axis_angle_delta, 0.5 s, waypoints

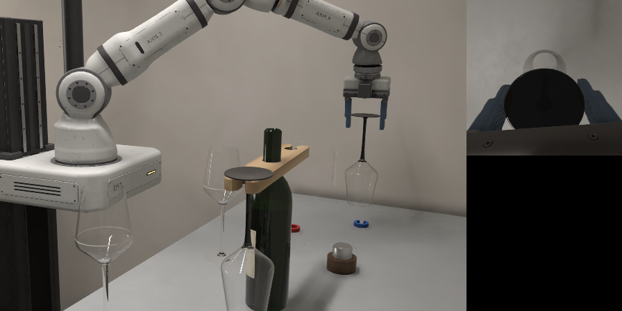R 670 347 1062, 1 14 -99, 100 -1 1, 74. Base. Camera 802 -1058 1241, -32 93 -19, 94 33 2

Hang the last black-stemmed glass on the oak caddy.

position: -4.0 -18.5 1.9; rotation: -0.29 0.13 -0.95 1.6; gripper: 6.5
